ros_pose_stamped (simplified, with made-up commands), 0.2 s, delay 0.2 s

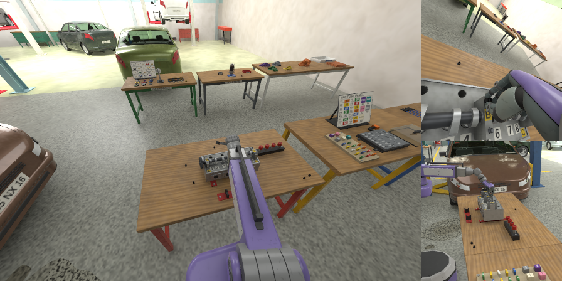R 673 -153 187, 1 0 -100, 85 -52 0, 1, tips 13 41 121, 24 59 122, 5 55 121, -8 28 65, -17 31 57. Base. Camera 37 150 905, 72 -18 -66, -25 -97 0
pose: {position: {x: 0.6733, y: -0.1532, z: 0.1869}, orientation: {x: 0.871, y: 0.491, z: 0.003, w: 0.001}}
gripper: {position: 0.0013}
thumb: {thumb_x: 0.0133, thumb_y: 0.0406, thumb_z: 0.1207}
index: {index_x: 0.0241, index_y: 0.0591, index_z: 0.1220}
middle: {middle_x: 0.0049, middle_y: 0.0548, middle_z: 0.1205}
ring: {ring_x: -0.0076, ring_y: 0.0282, ring_z: 0.0650}
little: {little_x: -0.0168, little_y: 0.0308, little_z: 0.0571}
base: {forward: 0.0000, left: 0.0000, turn_left: 0.000}

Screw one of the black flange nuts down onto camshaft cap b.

pose: {position: {x: 0.6745, y: -0.1537, z: 0.1868}, orientation: {x: 0.951, y: 0.310, z: 0.001, w: 0.003}}
gripper: {position: 0.0000}
thumb: {thumb_x: 0.0213, thumb_y: 0.0636, thumb_z: 0.1085}
index: {index_x: 0.0213, index_y: 0.0493, index_z: 0.1190}
middle: {middle_x: 0.0059, middle_y: 0.0488, middle_z: 0.1183}
ring: {ring_x: -0.0085, ring_y: 0.0286, ring_z: 0.0627}
little: {little_x: -0.0163, little_y: 0.0310, little_z: 0.0576}
base: {forward: 0.0000, left: -0.0001, turn_left: 0.000}
